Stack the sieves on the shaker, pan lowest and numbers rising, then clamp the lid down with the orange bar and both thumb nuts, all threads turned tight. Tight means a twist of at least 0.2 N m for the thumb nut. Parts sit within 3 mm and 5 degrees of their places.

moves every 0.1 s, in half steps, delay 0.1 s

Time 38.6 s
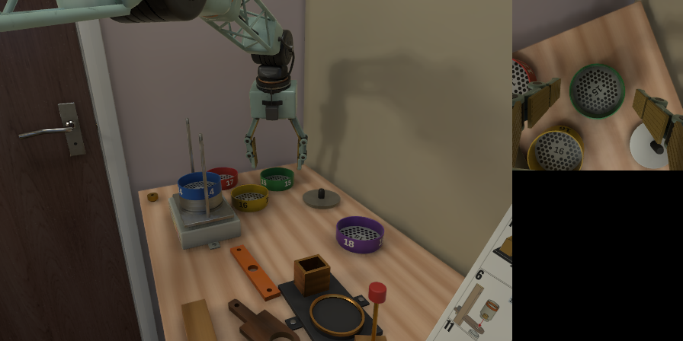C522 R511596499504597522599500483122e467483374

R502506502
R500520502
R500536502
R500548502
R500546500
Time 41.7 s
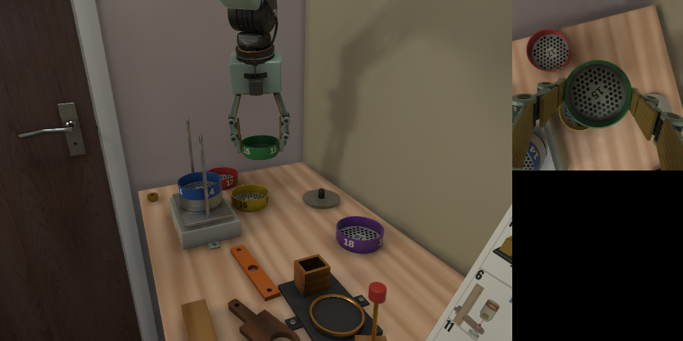C522 R498575479502597525600499497102e461436364

R437492412492490503500
R435494412494490503500
R433494416494490503500
R430494419494490503500
R426494423494490503500
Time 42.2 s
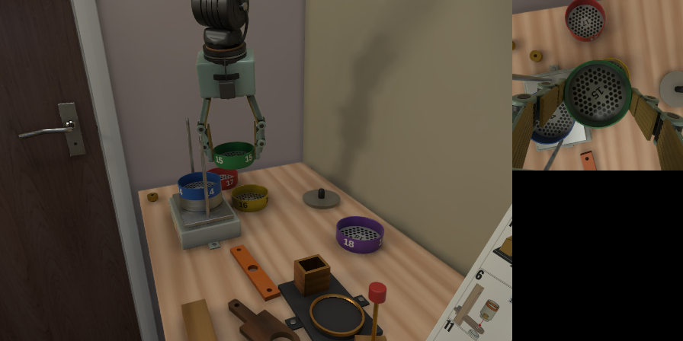C522 R480572455500597525600499506102e452410352

R425498437494490503500
R429500455494490503500
R443512475494492503500
R460524486496492502500
R479524494
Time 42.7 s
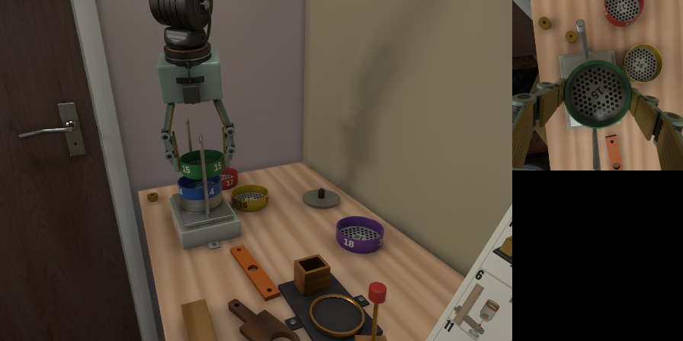C522 R464572444498597523599499513102e444402349

R492512499
R498500500
hold
hold
hold
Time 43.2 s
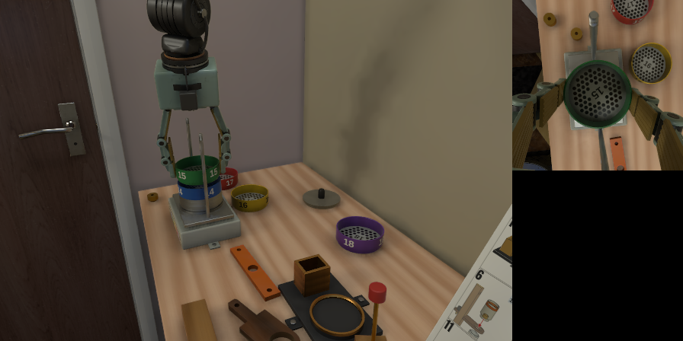C522 R463575443497597523599500515102e444404350

hold
R500504500
R500508500
R500510500
R500510500
R500510500
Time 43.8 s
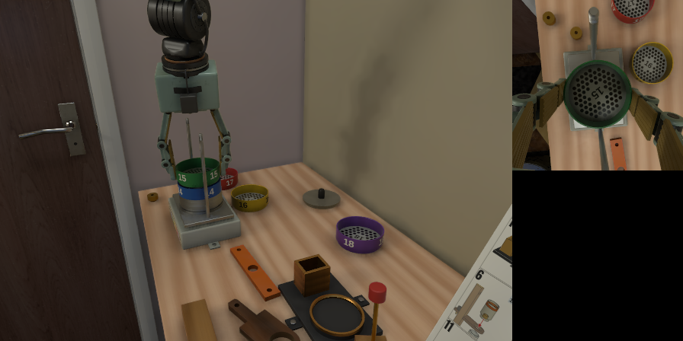C522 R463577443497597523599500515102e444405351

R500510500
R500510500
R500510500
R500510500
R500510498
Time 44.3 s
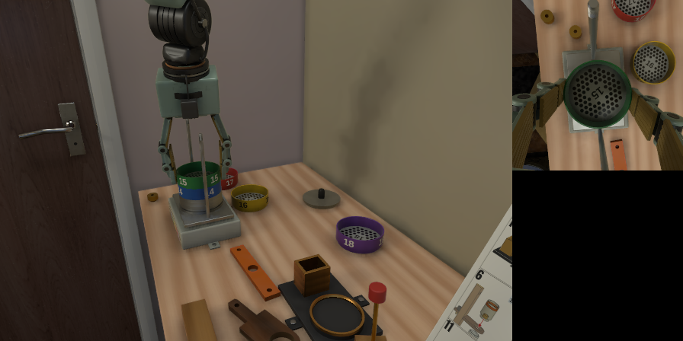C522 R463579444497597523599500515102e444406352

R500500500
hold
hold
hold
hold
hold
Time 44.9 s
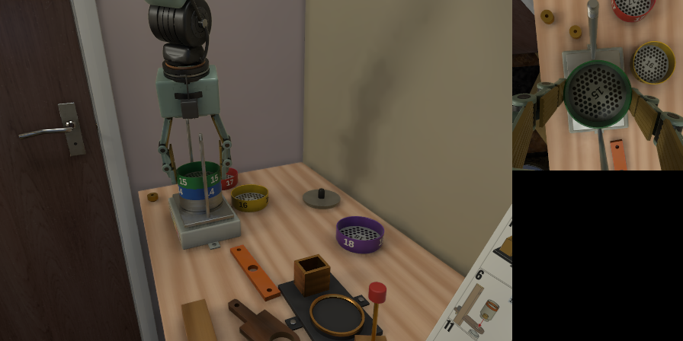C522 R463579444497597523599500515102e444406352

R500500500498500500519
hold
hold
R500500498
hold
hold
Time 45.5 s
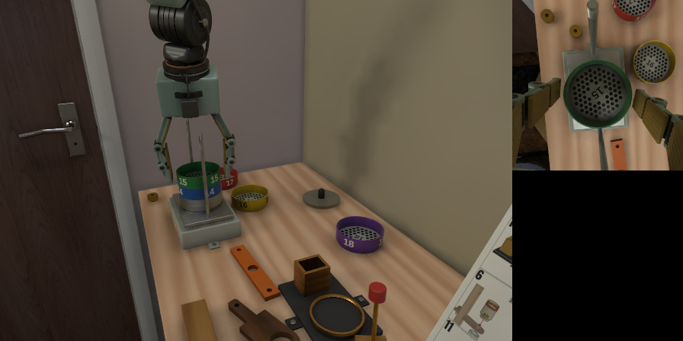C522 R463579444497598522599500515121e444406352

R500498500
R500494500
R500480500
R500456500
R502432502
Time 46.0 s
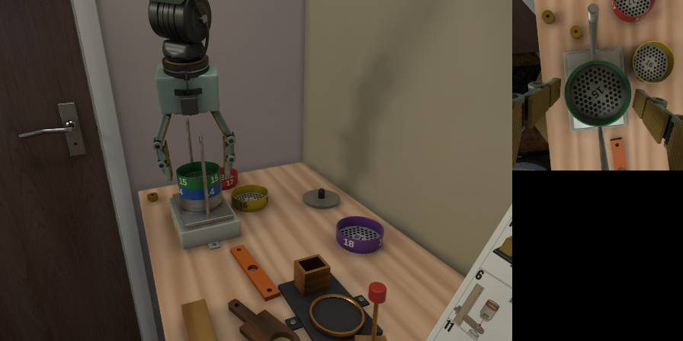C522 R463575443497597522599500515121e444404350

R510412503
R523414508498504500500
R540430514496512500500
R557456525494520501500
R578482537492524501500
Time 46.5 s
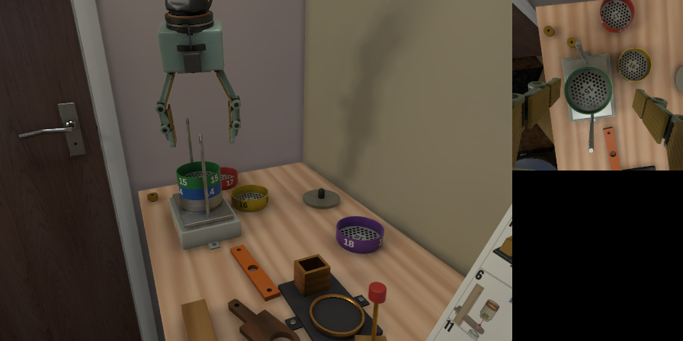C522 R470556446498598521600500507121e445396344

R587498550490526499500
R583508566492528499500
R565514572492528499500
R545524566494528499500
R528548556496528498500
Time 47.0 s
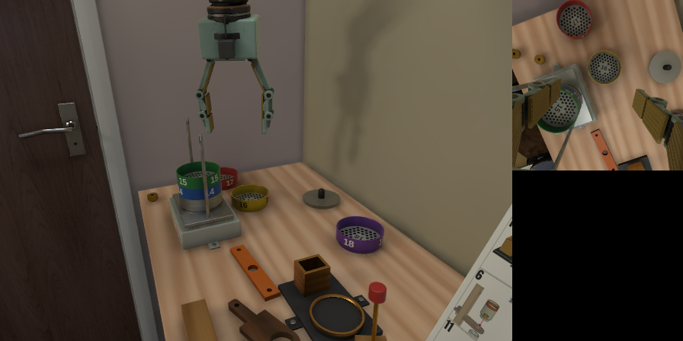C522 R487556460501599512599501485121e452410352

R518578542496528498500
R513600531496528498500
R508614521496528500500
R505612512496528500500
R503606506496528500500
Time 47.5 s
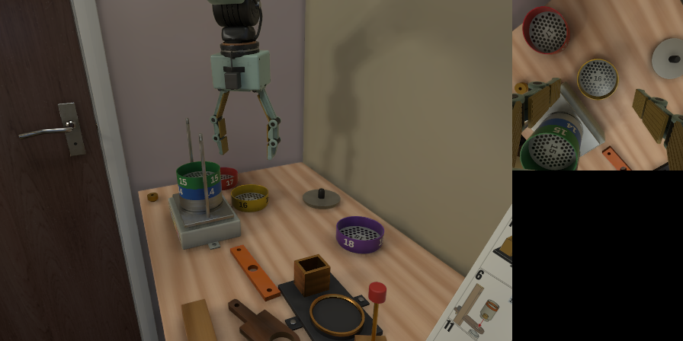C522 R491581469502600504591500459121e456440367

R500592504496526502500
R500574502496526502500
R502550500498522502500
R500526498
R500504498500504500500
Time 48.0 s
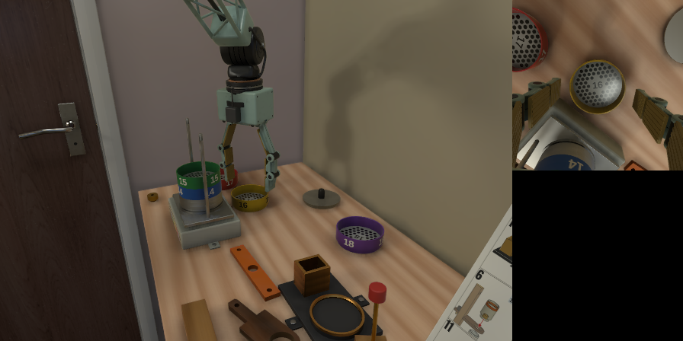C522 R491597469500600500581500442121e458455372

hold
hold
R500502500
R500508500
R500524500
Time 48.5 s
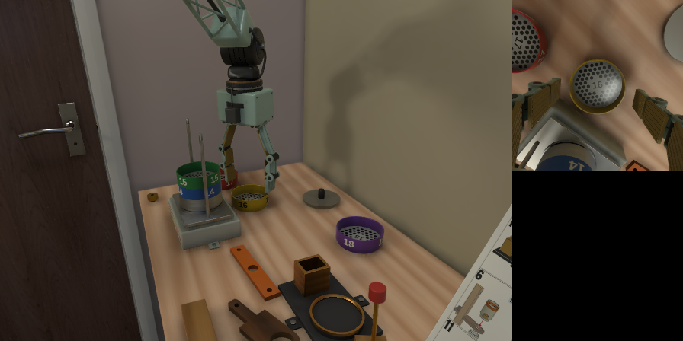C522 R491598469500600500581500441121e458455372

R500536500
R500542500
R500538500
R500526502
R500514502
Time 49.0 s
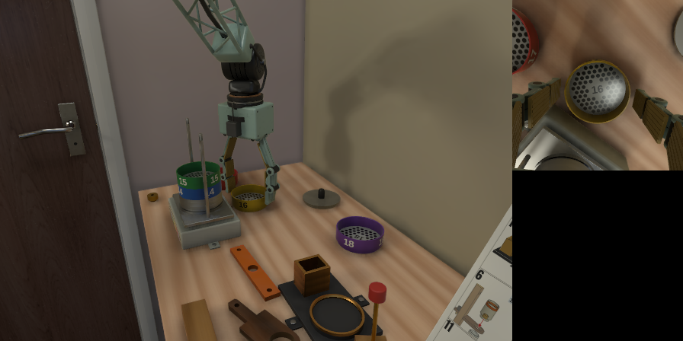C522 R491606469500600499581500441121e458461373

R500506500
hold
hold
hold
R500500500500500500476
hold
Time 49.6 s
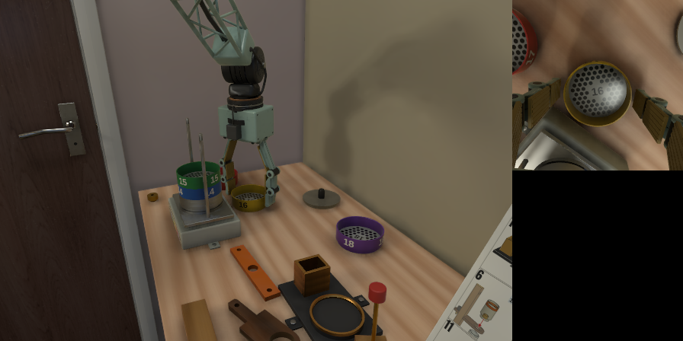C522 R491607469500600500581500441121e458462374

hold
hold
hold
hold
R500498500
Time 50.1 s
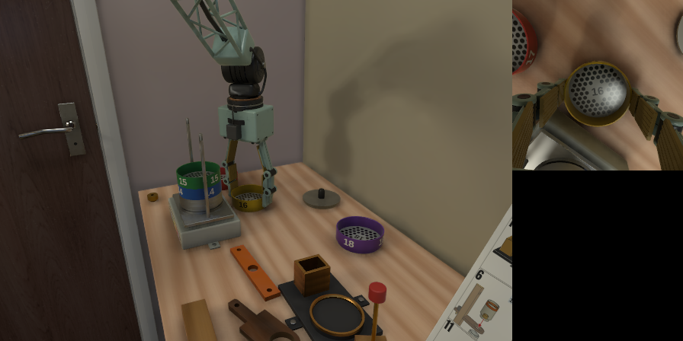C522 R491607469500600500581500441102e458462374

R500496500
R500482500500496500500
R500460500500488500500
R500432500500478500500
R500410498500470500500
R498398496498466500500
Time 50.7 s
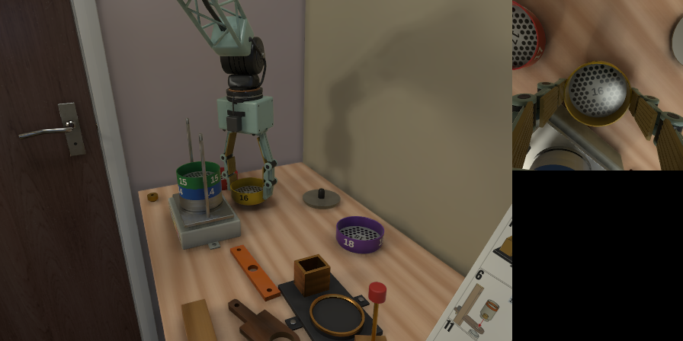C522 R491597469500600501587500451102e458452371

R497392494498464500500
R495394488498464502500
R492398483498464502500
R487410475498464500500
R485434465496462500500
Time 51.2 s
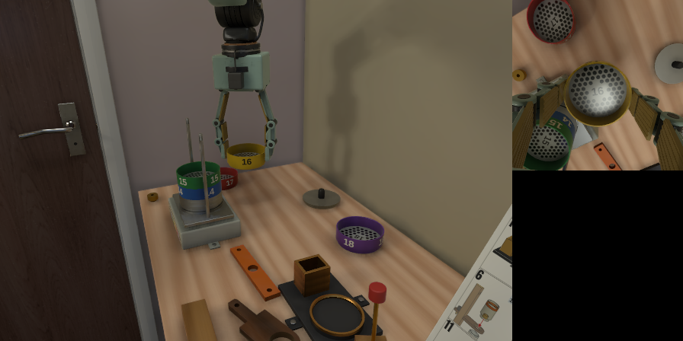C522 R490573467500600501598500478102e456436366

R475460454496462500500
R462482441496464500500
R443496433498470500500
R425500437498480500500
R416502448496490500500
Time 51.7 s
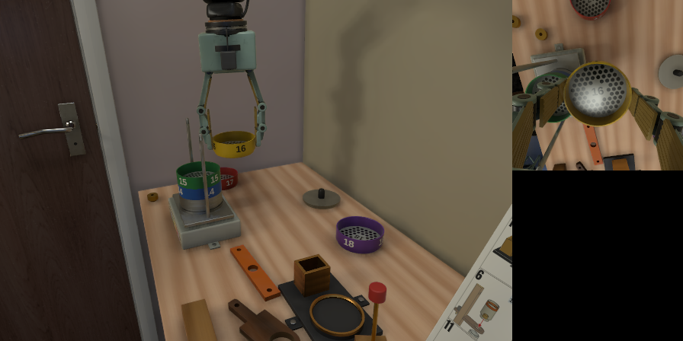C522 R482564454501600502599499511102e451417357

R418504462
R433514472
R452522483
R473524491
R488514497
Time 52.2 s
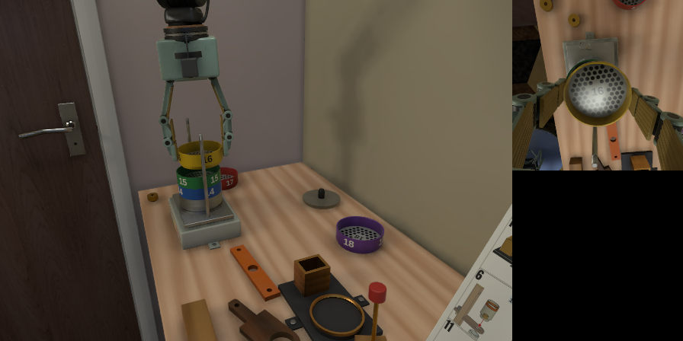C522 R463567444501600500599499515102e440409355

hold
R500498500500500502500
hold
hold
hold
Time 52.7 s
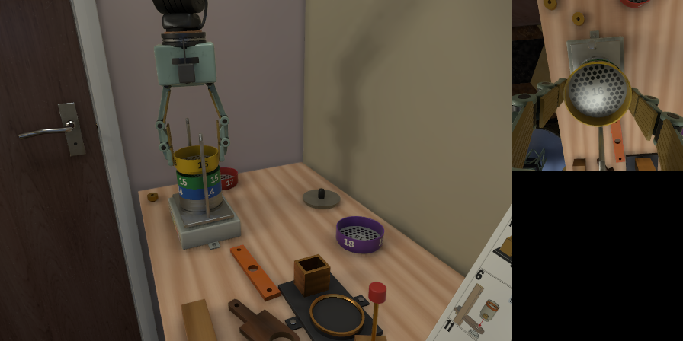C522 R462568444500600500599500515102e440409355

R500504502
R500508502
R500510500
R500510500
R500510500
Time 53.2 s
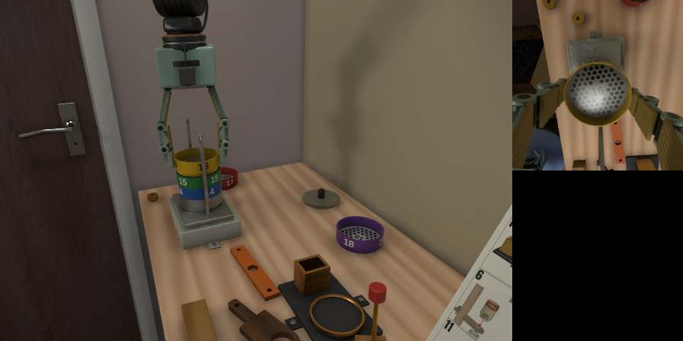C522 R462570444500600500599500515102e440410356

R500512500
R500510498
R500510500
R500500500
hold
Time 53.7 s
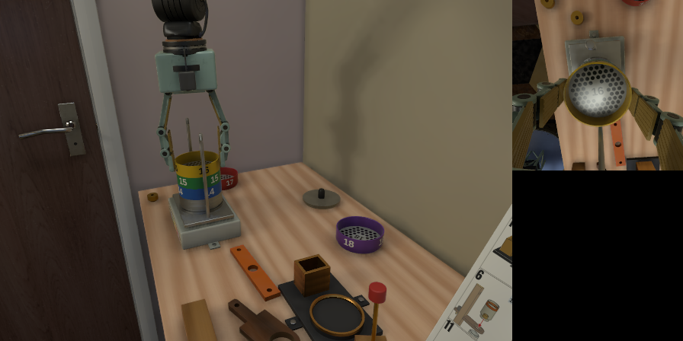C522 R462572444500600500599500515102e440412357

hold
hold
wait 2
R500500500500500500519
hold
hold
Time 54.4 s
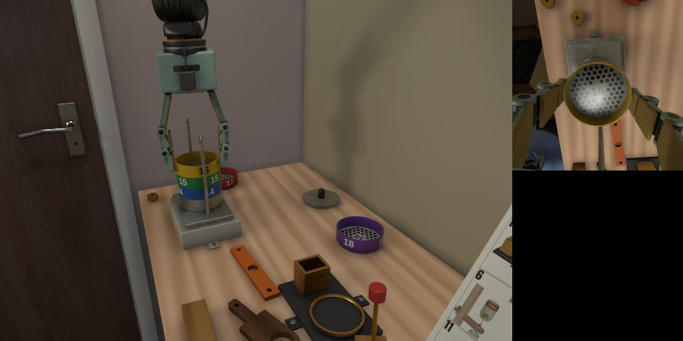C522 R463572444500600500599500515102e440412356

hold
hold
R498498500
R498494500
R500476500
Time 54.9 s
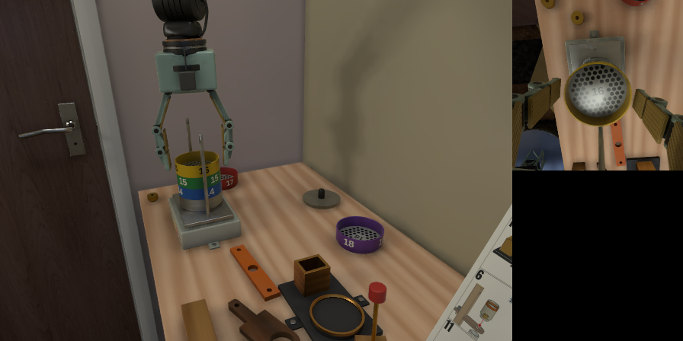C522 R462572444500600500599500515121e440411356

R500452500
R501438506
R502438518502500500500
R504462538504498502500
R508488558504498502500
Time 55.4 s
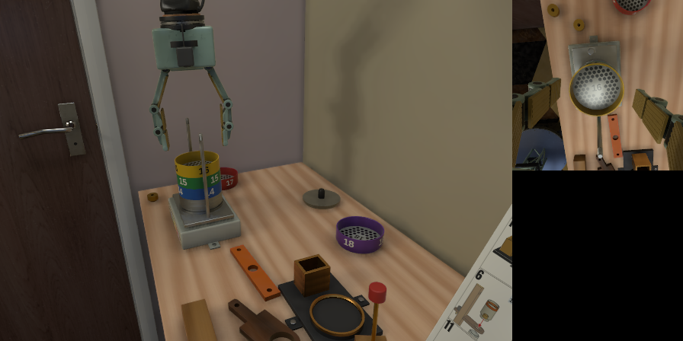C522 R463559447500600501599499515121e439406353

R510518577504498502500
R511542593506500501500
R512558597508500501500
R511566595508500499500
R509572594510498499500
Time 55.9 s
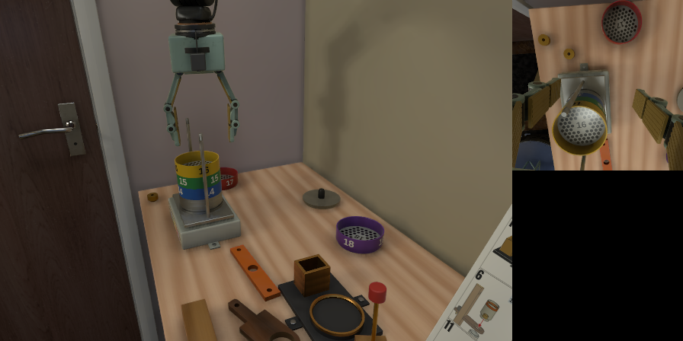C522 R465568470499600504599501516121e442428366

R509572592512498499500
R511574591512500501500
R511576591512500501500
R511574587512500501500
R510570579512498499500
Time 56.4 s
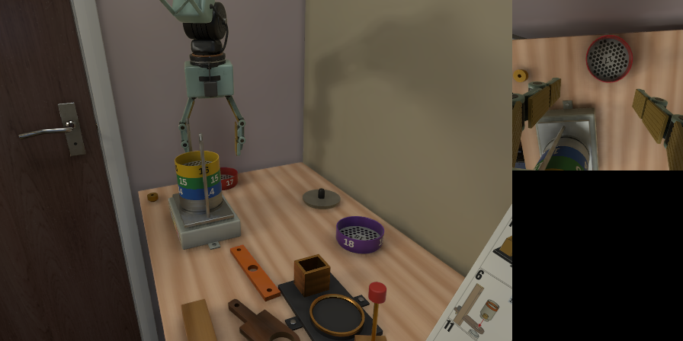C522 R467584491498600508599501517121e444453376

R508562563512498499500
R507554550512500501500
R505536532510500501500
R504518516508500499500
hold
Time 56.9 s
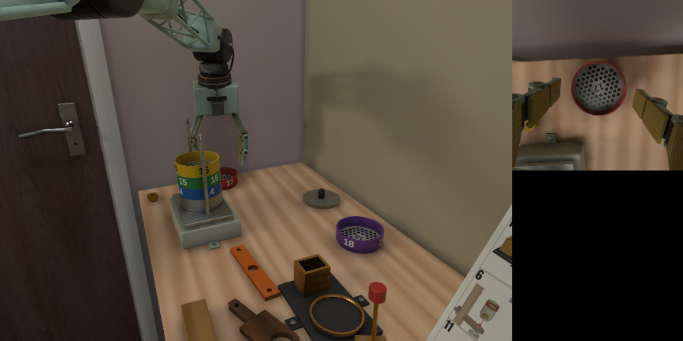C522 R469597503497599513598501518121e445481381

hold
hold
hold
R502518500
R502536500
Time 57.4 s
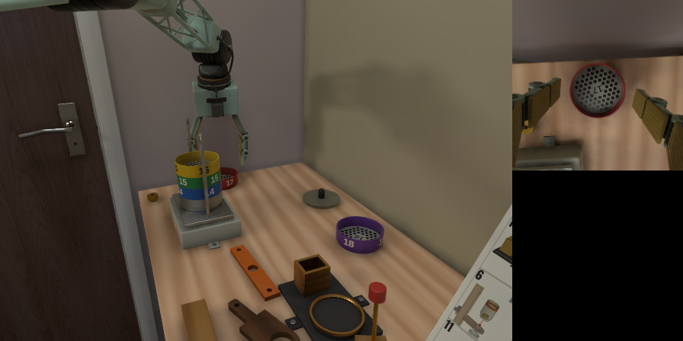C522 R469596504497599515598500518121e445478381

R500550500
R500542502
R500532500
R500524500
R500508500
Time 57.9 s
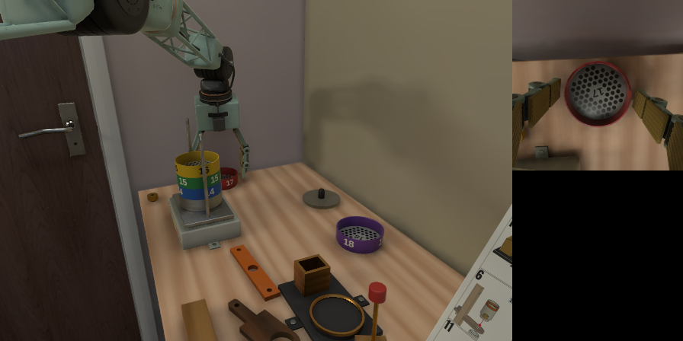C522 R469607504497599515598500518121e445486382

hold
hold
R500500500500500500476
hold
hold
hold
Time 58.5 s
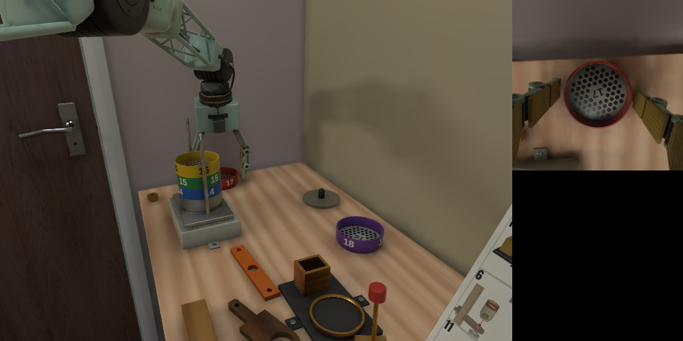C522 R469607504497599515598500518115e445487382

hold
hold
hold
R500498500
R500490500
R500466500
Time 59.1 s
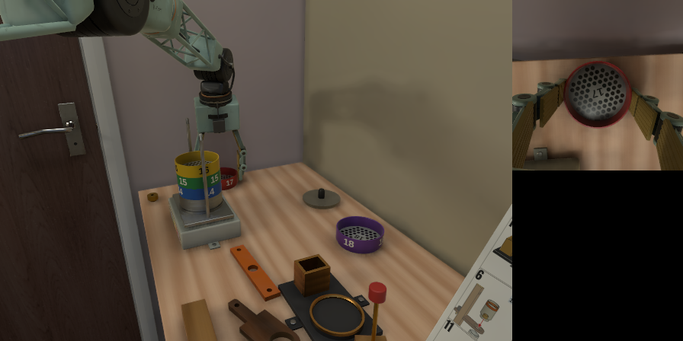C522 R469607504497599515598500518101e445486382

R500438500
R500410500
R500396498
R500388498
R502384496
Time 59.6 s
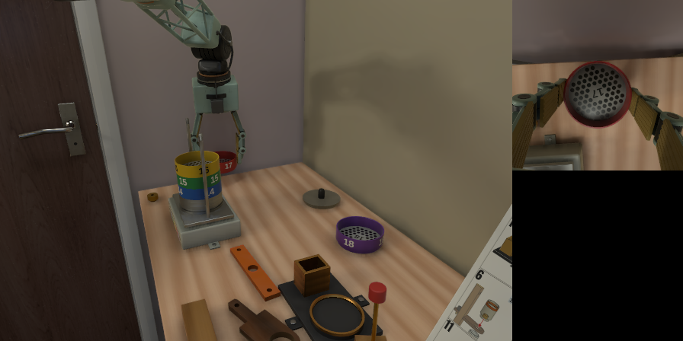C522 R469588504498599516598499518101e444469379

R503388492498502500500
R504390483
R507394471
R512402457
R516420438
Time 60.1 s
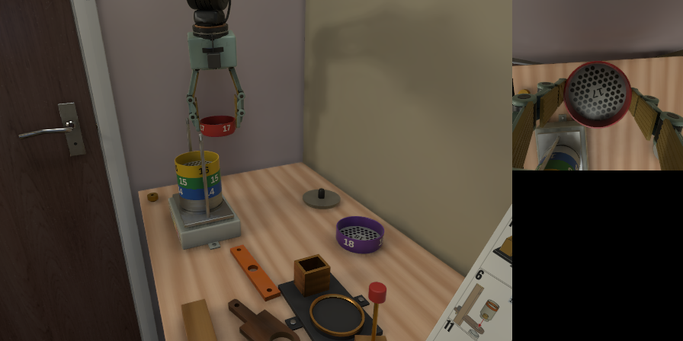C522 R470562500498599516599499517101e444451375

R520440422
R525468407
R530488397496502502500
R528506393
R521516391
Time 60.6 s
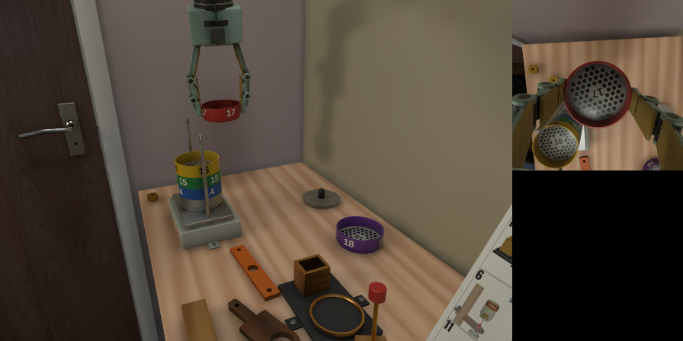C522 R476549480498598518599499516101e447420360

R511518392
R502520397
R481518411
R461518429
R439518450
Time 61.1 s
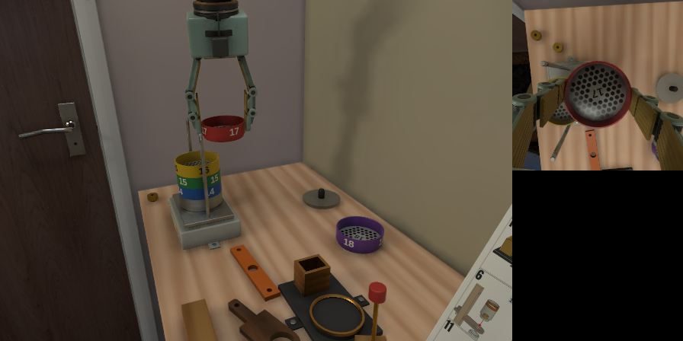C522 R476554451497598518599500516101e448400346

R428522467
R440528480496502500500
R461532488
R481522494
hold
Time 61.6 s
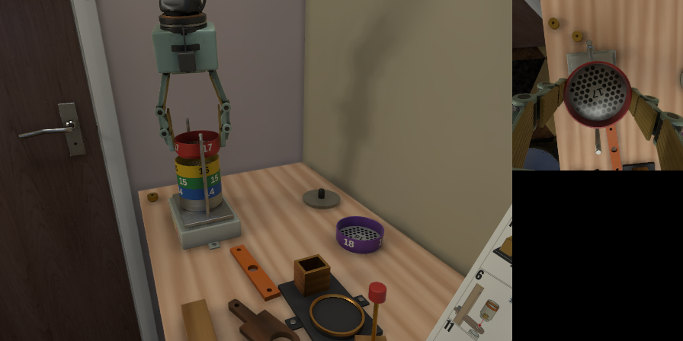C522 R463560444498599516599499515101e441398346

hold
hold
hold
R500502500
R500506500
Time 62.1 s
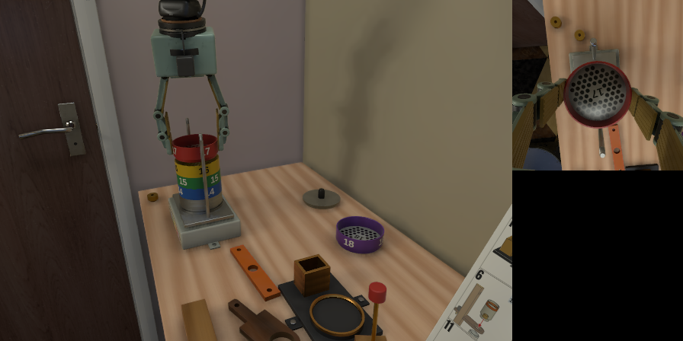C522 R462561444497599516599500515101e441398346

R500510500
R500510500
R500510500
R500510500
R500510500
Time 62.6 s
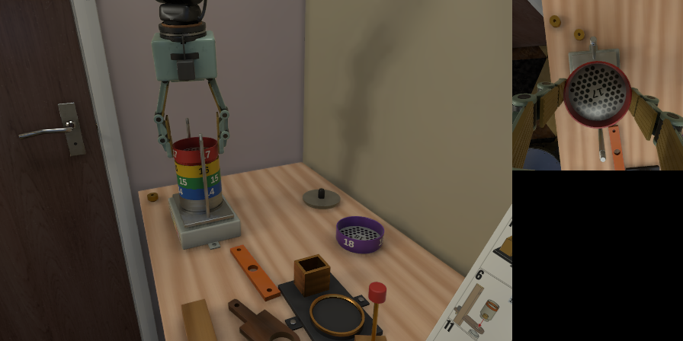C522 R462563444497599516599500515101e442399347

R500510500
R500510500
R500510500
R500500500500500500500
hold
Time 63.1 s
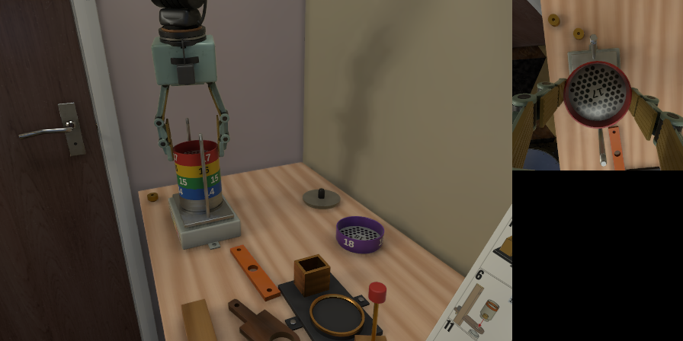C522 R462565444498599516599500515102e442400348

hold
hold
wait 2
R500500500500500500519
hold
hold
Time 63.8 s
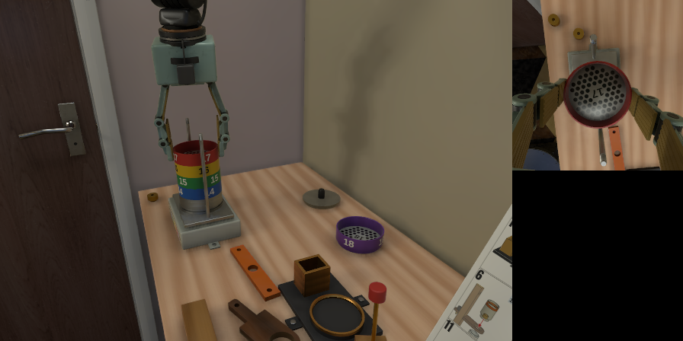C522 R462565444498599516599500515103e442400348

hold
hold
R500498500
R500492500
R500472500
R502448500
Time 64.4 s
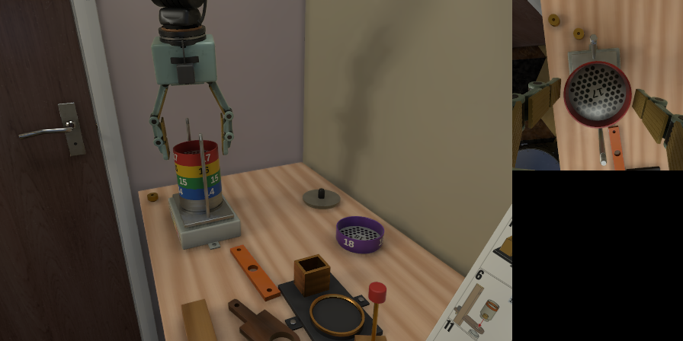C522 R462564444498599516599500515121e442400348

R506434501498500500500
R515436505
R529456511496498500500
R544478516494500501500
R565506512494500501500
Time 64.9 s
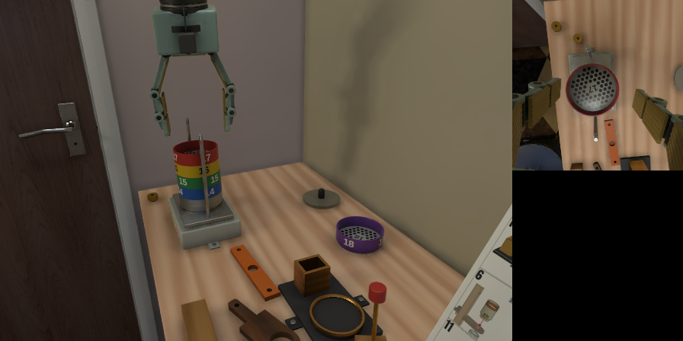C522 R466550445498599515599500515121e442394343

R587524502
R601532486498500498500
R602534478498500498500
R602534472498500498500
R603532468498500498500
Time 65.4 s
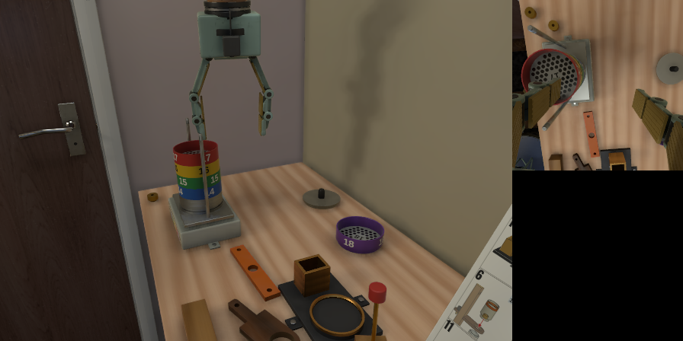C522 R490556443498599510599501515121e458404345

R603532466498500498500
R599530466498500496500
R601532462496502496500
R599534462496502496500
R601534464
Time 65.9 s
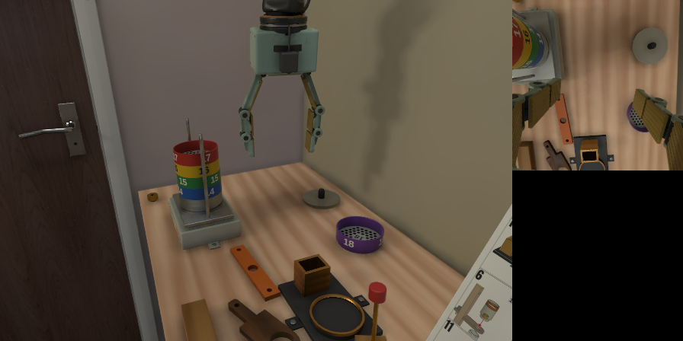C522 R513563435498600508599501515121e471410344

R597536462496500496500
R595544465
R591554467496500496500
R585562467
R577572470498500496500
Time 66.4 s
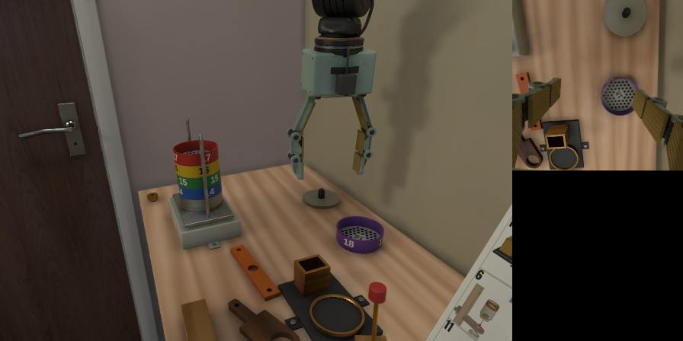C522 R539574426498600504599501515121e487421342

R562578476498500496500
R545580484496500496500
R523572490
R512558497498500496500
R504534500
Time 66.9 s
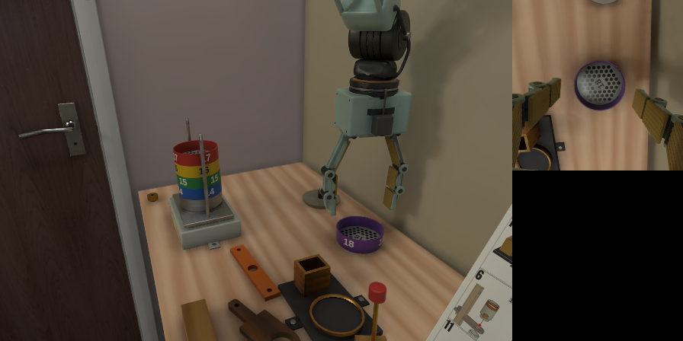C522 R553594420498600500599502515121e498440345

R500516500
hold
hold
R500516502
R500532500
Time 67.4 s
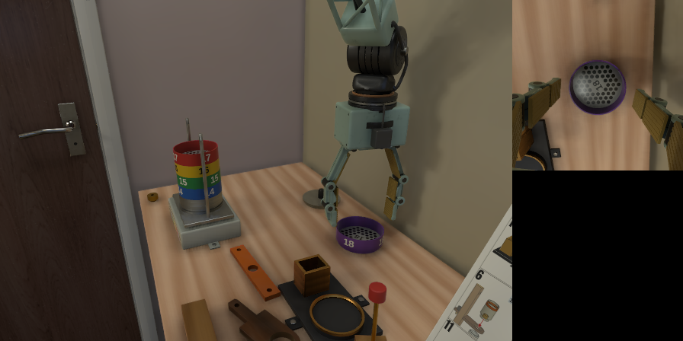C522 R554597420500600500599500515121e498440345

R500544500
R500540500
R500530500
R500520502
hold
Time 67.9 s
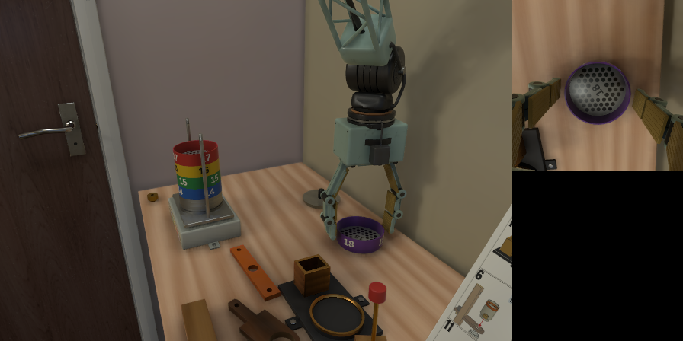C522 R554607420500600500599500515121e500447347

R500504500
hold
hold
R500500500500502500477
hold
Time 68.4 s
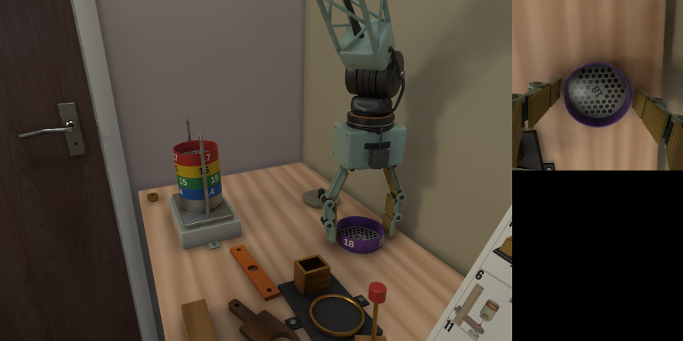C522 R554608420500600500599500515121e500448347

hold
hold
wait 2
R500500500500500500495
R500496500
R500488500
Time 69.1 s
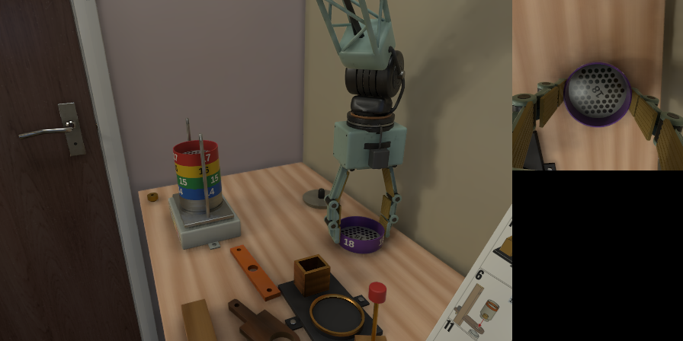C522 R554607420500600500599500515102e500447347

R498464500
R494436503
R485408508
R471396513
R456396522
